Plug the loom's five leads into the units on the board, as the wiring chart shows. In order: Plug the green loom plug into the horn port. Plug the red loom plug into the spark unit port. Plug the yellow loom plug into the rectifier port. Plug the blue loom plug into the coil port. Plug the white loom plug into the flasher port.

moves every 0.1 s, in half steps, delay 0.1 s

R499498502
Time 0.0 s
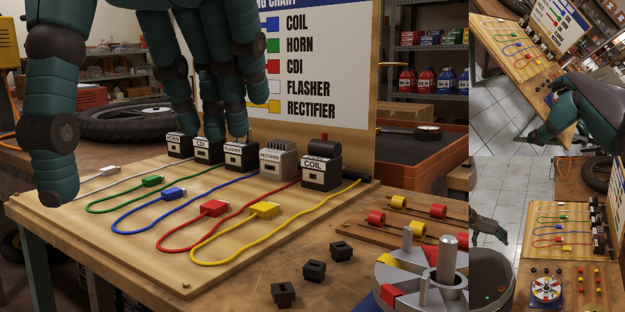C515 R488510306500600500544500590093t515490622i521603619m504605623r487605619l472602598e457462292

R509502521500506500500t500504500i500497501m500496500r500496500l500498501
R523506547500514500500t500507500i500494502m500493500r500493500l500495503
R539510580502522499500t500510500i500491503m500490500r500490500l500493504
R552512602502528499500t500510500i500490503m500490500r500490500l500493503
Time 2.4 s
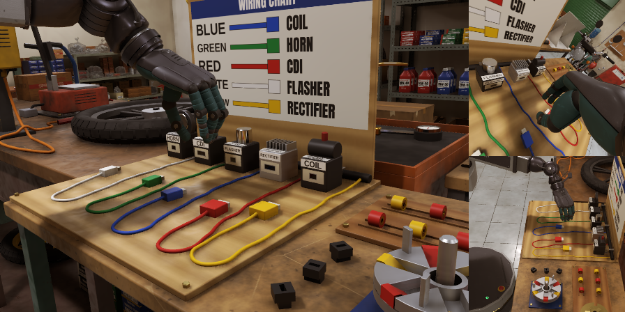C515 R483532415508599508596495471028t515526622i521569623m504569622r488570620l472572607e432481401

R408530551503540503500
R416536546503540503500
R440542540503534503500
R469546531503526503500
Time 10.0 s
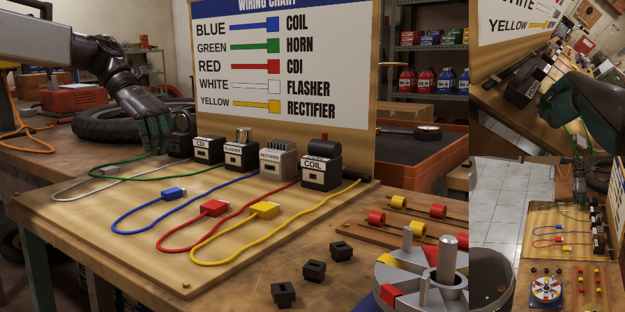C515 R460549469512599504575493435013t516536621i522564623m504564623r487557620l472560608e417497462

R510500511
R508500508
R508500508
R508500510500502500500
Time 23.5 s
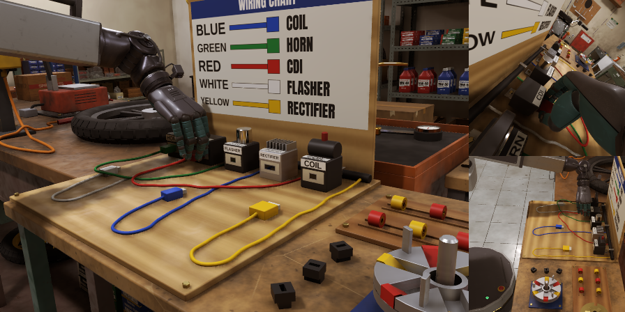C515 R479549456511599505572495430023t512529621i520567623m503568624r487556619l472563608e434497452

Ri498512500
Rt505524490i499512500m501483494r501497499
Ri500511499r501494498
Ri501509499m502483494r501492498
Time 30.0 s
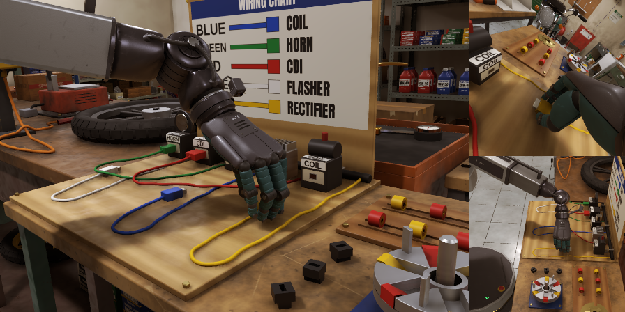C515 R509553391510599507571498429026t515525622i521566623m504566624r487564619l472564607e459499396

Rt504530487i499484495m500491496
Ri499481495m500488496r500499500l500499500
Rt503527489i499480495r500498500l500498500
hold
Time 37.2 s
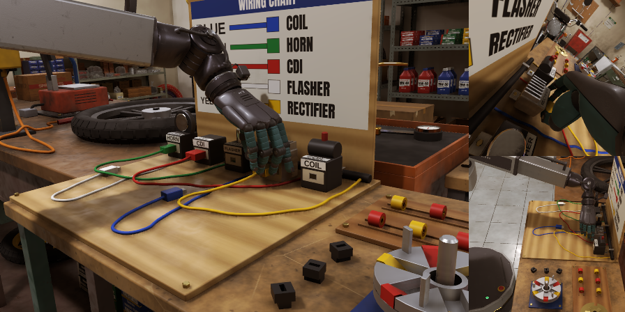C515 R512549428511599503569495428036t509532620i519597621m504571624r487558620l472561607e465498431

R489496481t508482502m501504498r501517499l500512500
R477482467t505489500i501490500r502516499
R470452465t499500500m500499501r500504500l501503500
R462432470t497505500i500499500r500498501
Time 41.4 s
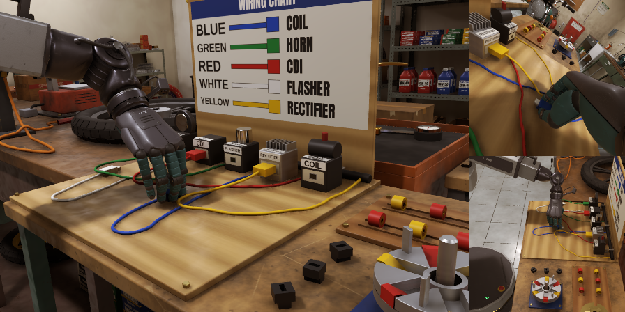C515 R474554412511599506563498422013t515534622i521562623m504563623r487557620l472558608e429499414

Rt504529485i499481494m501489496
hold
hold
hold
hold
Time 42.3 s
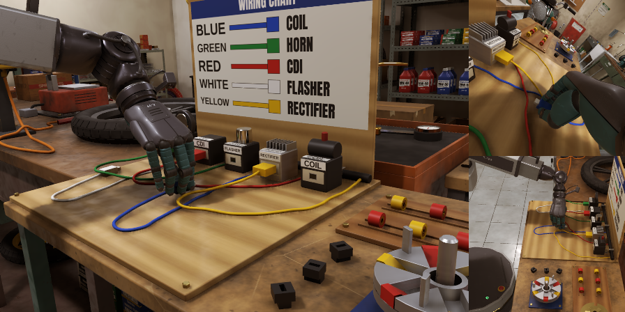C515 R478551415510599506563498423013t515535622i521562623m504563624r487556620l472557608e432497416

R576462520498494499500
R582472501498492499500
R584486480496492499500
R585496466496492499500
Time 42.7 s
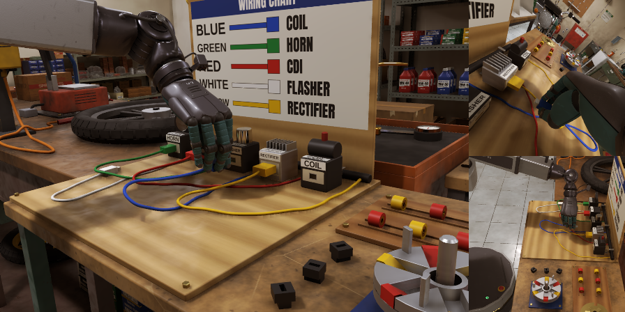C515 R494543417509599504567497426013t515535622i521562623m504563624r487556620l472557608e445491420

R583500459498494499500
R583502459498494499500
R580510463498492499500
R576520468496492499500
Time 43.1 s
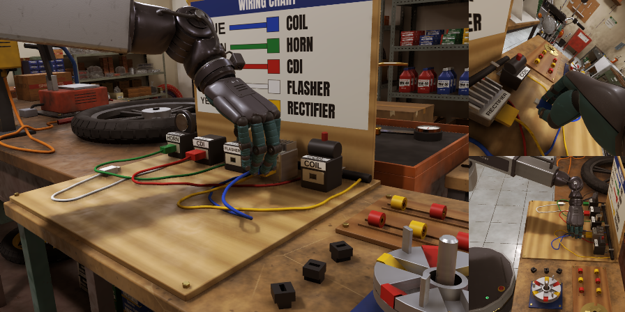C515 R511544409509600503571496429013t515535622i521562623m504563624r487556620l472557608e461491414

R559526486
R543528503498498499500
R524520512
R512510511
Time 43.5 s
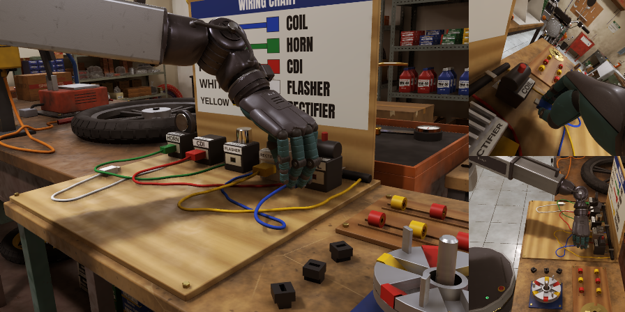C515 R523549406508600501573495432013t515535622i521562623m504563624r487556620l472557608e473496411

R504502509
R501500504
hold
hold
hold
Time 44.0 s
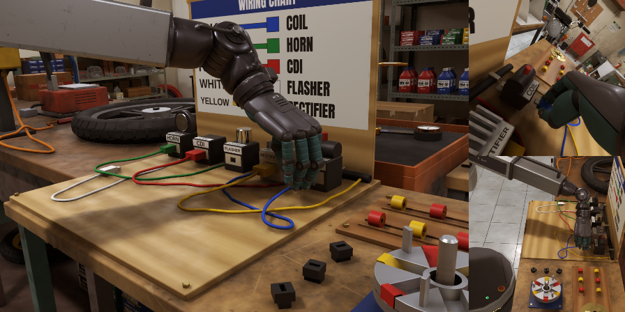C515 R524549407509600501573495432013t515535622i521562623m504563624r487556620l472557608e474497412

hold
R501500504502498499500
R504500509505496497500
R506500510
R508500510
R508500510501500498500
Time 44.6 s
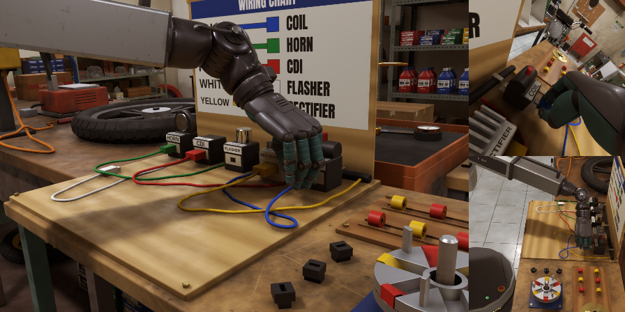C515 R524549408510599504574495433013t515535622i521562623m504563624r487556620l472557608e474497412

R508500510
R506500510500502500500
R508500510500504500500
R507500512500504500500
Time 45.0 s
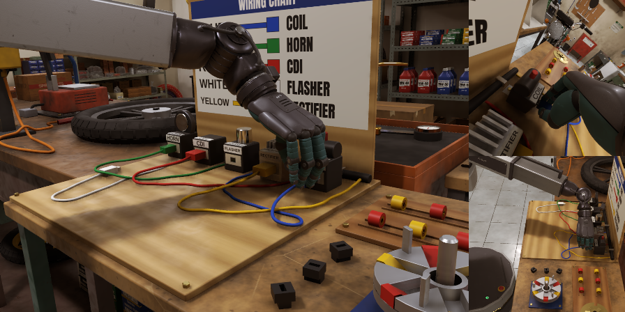C515 R526549410510599504573495432013t515535621i521562623m504563624r487557620l472557608e475497414

R509500515500504500500
hold
R506502510
hold
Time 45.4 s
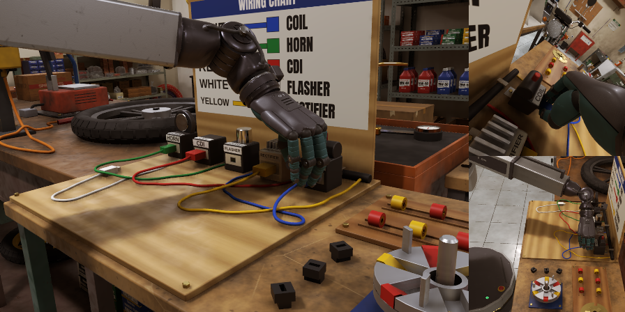C515 R527549411510599503571495430013t513535621i521562623m504563624r487557620l472557608e477497416

hold
Rt506529486i500498499r501497499l500499500
Ri499506501
Ri499511501
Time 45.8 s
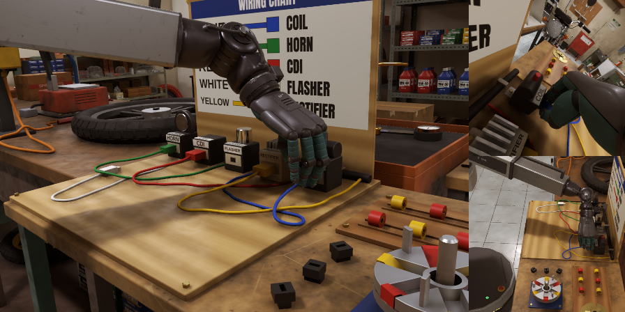C515 R527549411510599503572495430013t513536621i521565623m504564624r487557620l472557608e477497416

Rt506527487i499513501m501485494r500497499
Rt506526487
Ri500509500
Ri500509499
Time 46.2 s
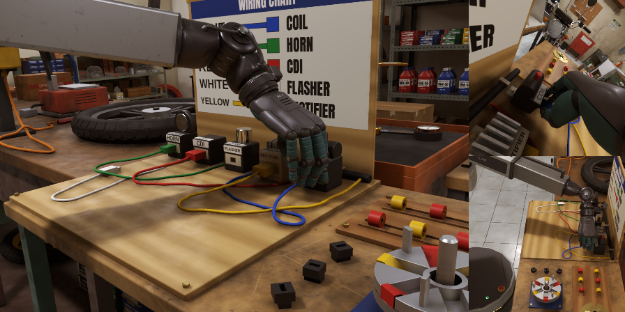C515 R526549412510599503572495431019t513538621i520578624m504565624r487558620l472557607e477497416

Ri501509499
Rt506525488i501509499
hold
hold
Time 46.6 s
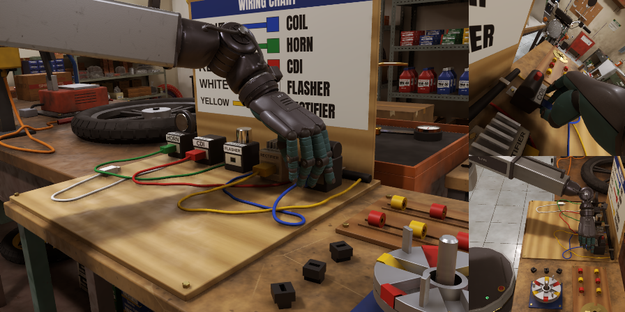C515 R526549412510599503572495431025t513537621i520590623m504565624r487558620l472557607e477497416

R509500504
R511502507
R513502512
R515502514
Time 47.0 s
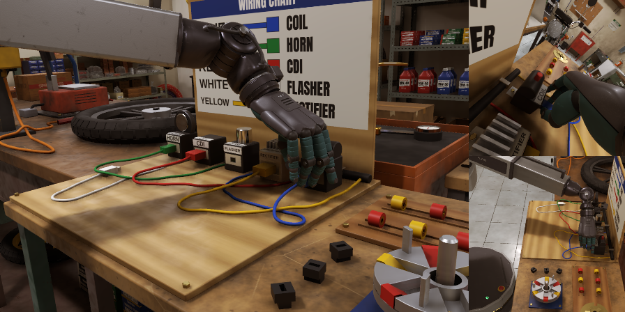C515 R527549412510599503572495430026t511537621i521591622m504565624r487558620l472557607e477497416

R517502515
R518502517i500506499
R518502517
hold
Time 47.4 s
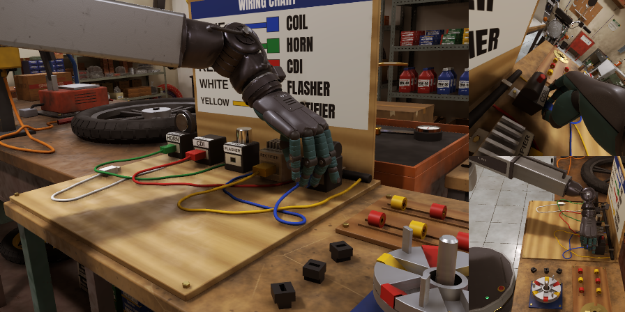C515 R528550413510599503571495430027t509537621i521595622m504566625r486559621l472557607e478498418

hold
hold
R505502503t507486501i500473502m500506499r501511499l500511501
R497502497t509484501m500507498r502512499
R487492480t508482502m500506498r502511499l501509500
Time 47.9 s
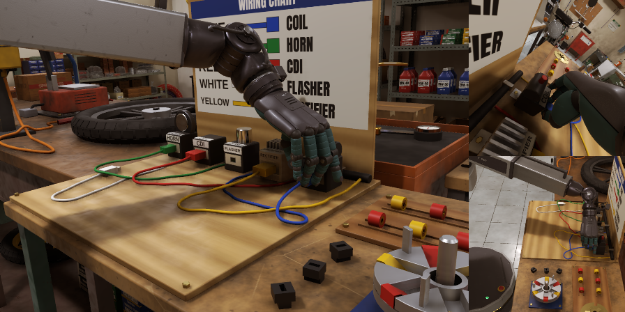C515 R528549413510599503571495430028t509537621i521596621m504566625r486559620l472557608e479498418

R476478467t503497501i500502500m500498499r502509499l500508500
R464448472t500518496i500501500m500492499r500503500
R455428488t500529491i500496500m500491498r500498500
R434442514t498497501i500505500m500502501r499500500l500503500
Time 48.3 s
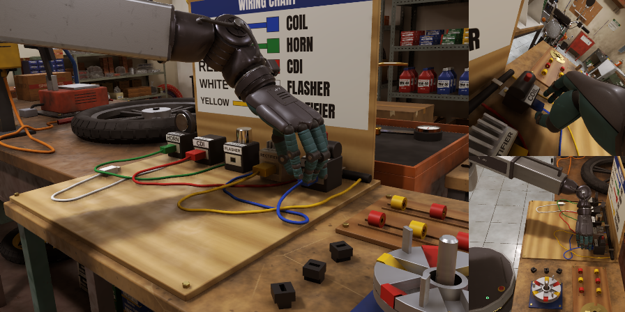C515 R524545408510599504572495431030t517528621i521579624m504568622r488573619l472571608e474493413

R417474534500498500500i500504499m500505501r500498500l501500500
R406494546t498484504i500501499
R405500550502498501500i500494499
R405502550501498502500i500492500l500499500
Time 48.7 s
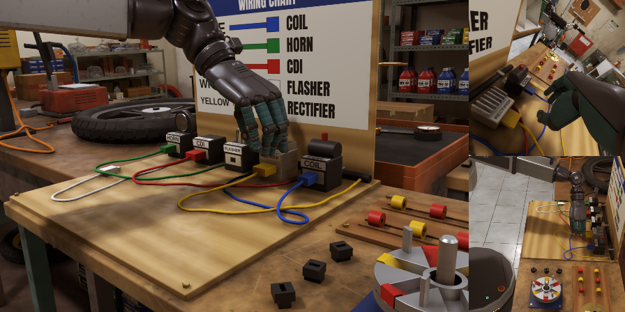C515 R508537414511599504572495431032t515528622i521580623m504569623r488570619l473573608e458486416

R405504550501498502500i500495500
R405504550501498502500i500496500
R406502552t500504499i500499500m500499500
R406502552501498502500t501514496i500494499m500496499
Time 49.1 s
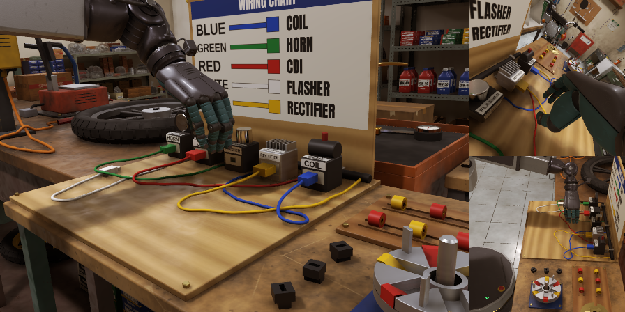C515 R488537424511599505573496432030t515526622i521572623m504570623r488570619l473572608e440486422

R406502550t500499500i500499500m500501500
R405504550501498502500i500499500m500502500
R405504550
R405502550502496501500t500497501
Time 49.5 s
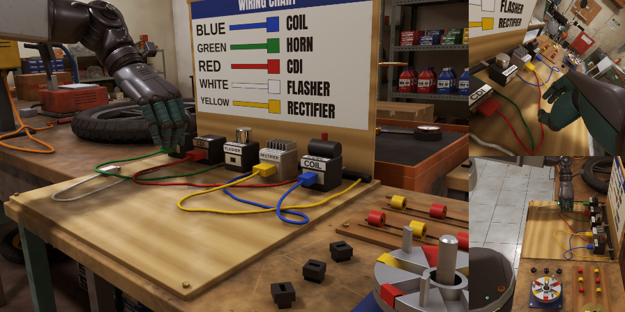C515 R468537434510599506574497433026t515529621i521570623m504569622r488570619l473572608e422486429

R406504550
R406510550501498502500
R413520548501498502500
R435534535
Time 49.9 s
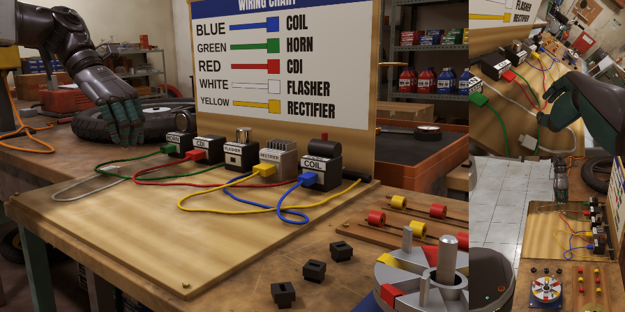C515 R448538444510599507575497434029t515526622i521570623m504570622r488570619l473572608e405486436

R462542521
R482536512
R492524506
hold
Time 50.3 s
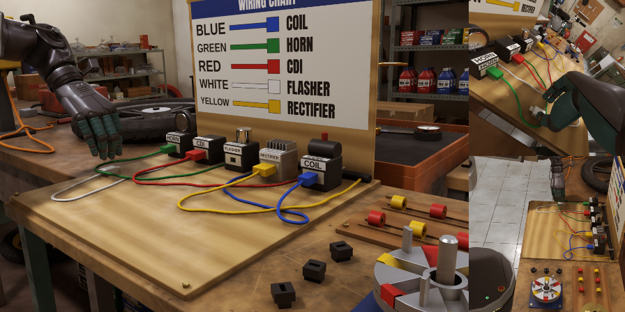C515 R438545449510599508576497435029t515526622i521570623m504570622r488570619l473572608e397492440

R499504502
hold
hold
hold
R512502509m500499500
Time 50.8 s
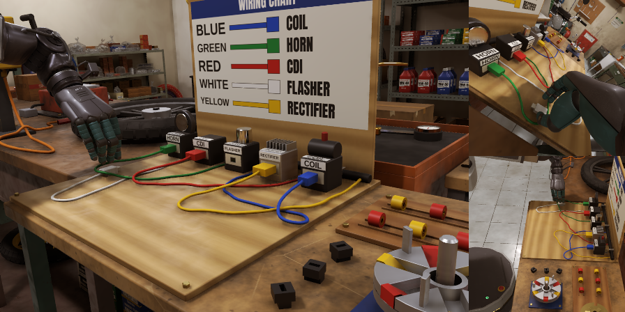C515 R437547450510599508576498435029t515526622i521570623m504570622r488570619l473572608e397493440

R520504518499498502500t501506499i500499500
R524514521t500501500i500501500
R519526515t500502499i500501500
R504530501502500501500t500497500i500500501
